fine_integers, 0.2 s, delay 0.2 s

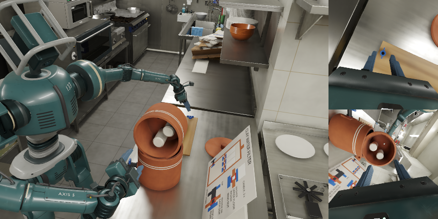R 475 0 307, -25 96 -10, -58 -7 81, 60. L 318 784 86, 44 24 -87, 48 -88 0, 38. Base. Camera 887 -552 919, -42 75 -51, 86 51 4
47482,-4,30718,-9123,19660,19289,5999,31818,78390,8570,-28292,-7319,-7518,3802,0,0,0

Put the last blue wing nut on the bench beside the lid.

47469,-20,30725,-9128,19654,19294,5999,31665,78640,8375,-28142,-7507,-7362,3802,-23,7,1
